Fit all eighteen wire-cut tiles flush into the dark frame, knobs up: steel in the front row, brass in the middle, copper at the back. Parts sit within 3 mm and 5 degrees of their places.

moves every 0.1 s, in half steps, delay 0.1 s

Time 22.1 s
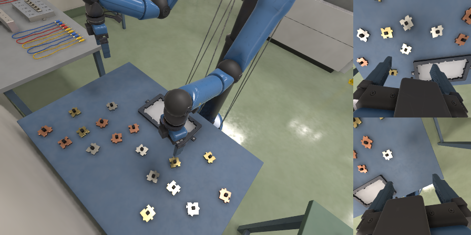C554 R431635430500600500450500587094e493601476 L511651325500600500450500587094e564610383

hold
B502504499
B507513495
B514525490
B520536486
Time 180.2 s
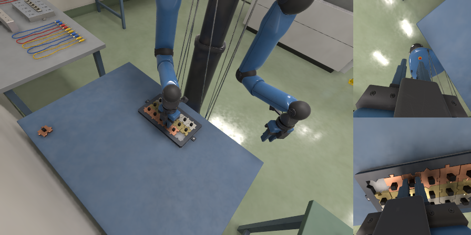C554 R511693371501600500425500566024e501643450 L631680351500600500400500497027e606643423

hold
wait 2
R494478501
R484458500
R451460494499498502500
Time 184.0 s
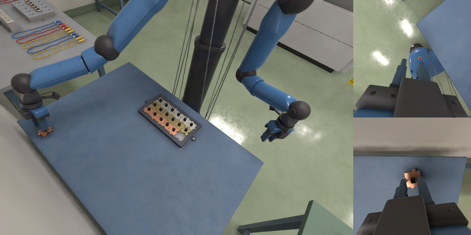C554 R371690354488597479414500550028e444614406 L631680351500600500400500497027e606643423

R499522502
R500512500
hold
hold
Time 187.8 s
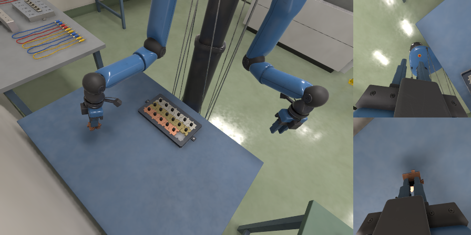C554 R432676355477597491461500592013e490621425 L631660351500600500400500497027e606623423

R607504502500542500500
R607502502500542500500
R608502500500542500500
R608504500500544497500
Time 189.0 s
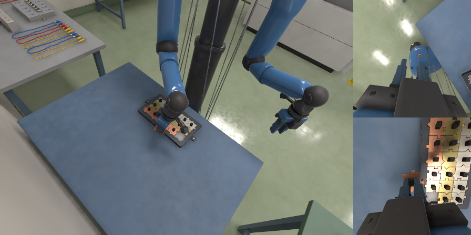C554 R502678357478597512552501586013e504623429 L631660351500600500400500497027e606623423

R604510499500520497500
R584524498501514498500
R559536497
R530538498
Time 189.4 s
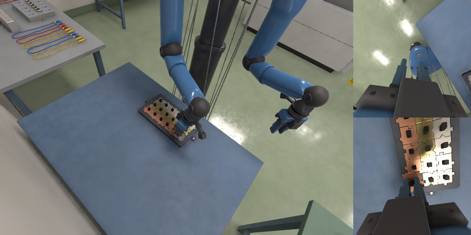C554 R525682357481597516566501575013e508621423 L631660351500600500400500497027e606623423

R510532500
R501518498
hold
R500498500500502500500
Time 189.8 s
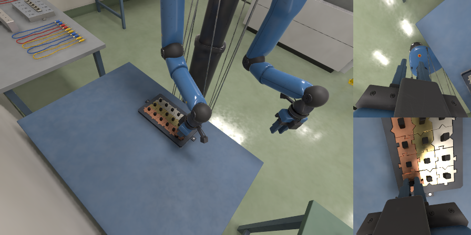C554 R528688357481597516566500575013e510621421 L631660351500600500400500497027e606623423

hold
R500498500500500500500
hold
R500502500
R500504500
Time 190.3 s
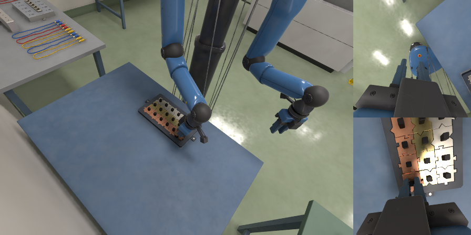C554 R528688357482597516566500575013e510621421 L631660351500600500400500497027e606623423

R500508500
R500512500
R500512500
R500510500
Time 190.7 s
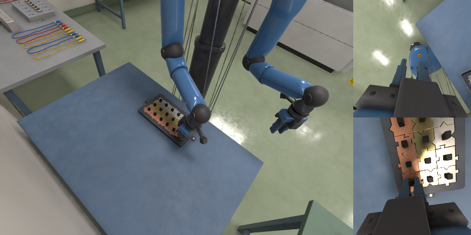C554 R528691357482597516566500575013e510621421 L631660351500600500400500497027e606623423

R500506500
hold
hold
hold
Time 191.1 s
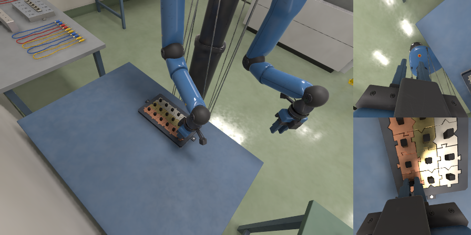C554 R528692357482597516566500575013e510621420 L631660351500600500400500497027e606623423

hold
R500500500500500500515
hold
hold
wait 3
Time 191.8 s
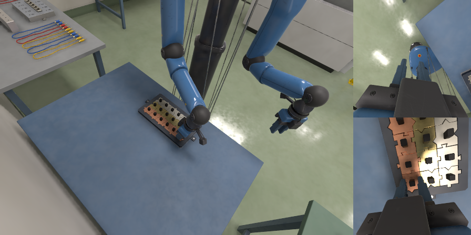C554 R528692357482597516566500575028e510621420 L631660351500600500400500497027e606623423

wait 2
R502480501
R497460500
R479446501497500497500
R458444502495500493500
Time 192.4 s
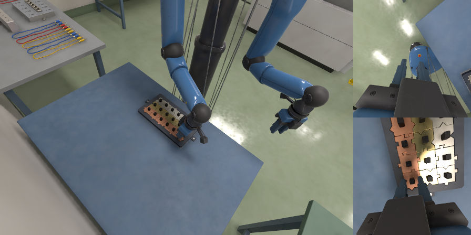C554 R528688357482597516566500575028e510621421 L631660351500600500400500497027e606623423

R433462503494500492500
R416482502490500490500
R409494501490500487500
R409500501489500488500
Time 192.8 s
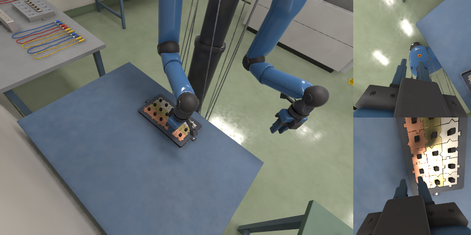C554 R514679357488599510566500575028e504623429 L631660351500600500400500497027e606623423

R415502500490500490500
R420502500492500491500
R430500500492500494500
R442500502495500496500
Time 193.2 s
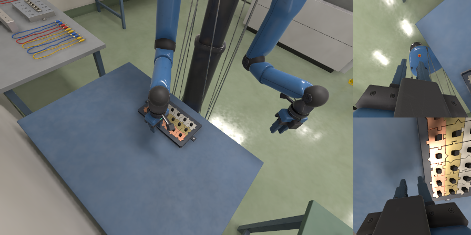C554 R495679356498600503566499575028e501623434 L631660351500600500400500497027e606623423

R458500502497500497500
R472500500
R486500501
hold
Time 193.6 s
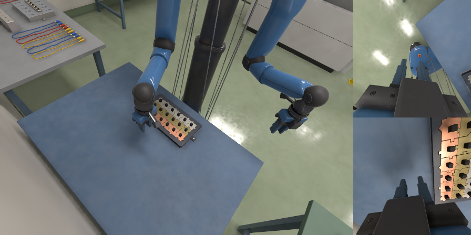C554 R485679356501600500566499575028e501623435 L631660351500600500400500497027e606623423

hold
hold
hold
hold
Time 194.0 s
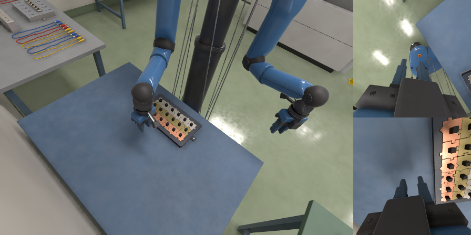C554 R484679357500600500566500575028e500623435 L631660351500600500400500497027e606623423

hold
hold
hold
hold
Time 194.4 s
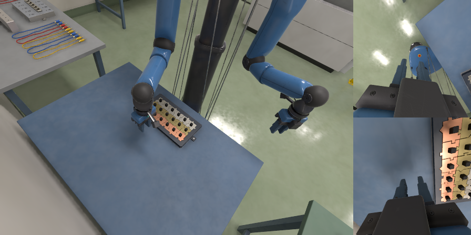C554 R484679357500600500566500575028e500623435 L631660351500600500400500497027e606623423

hold
hold
hold
hold
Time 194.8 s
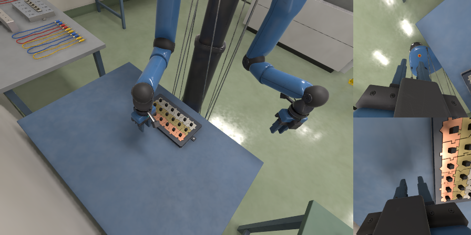C554 R484679357500600500566500575028e500623435 L631660351500600500400500497027e606623423

done
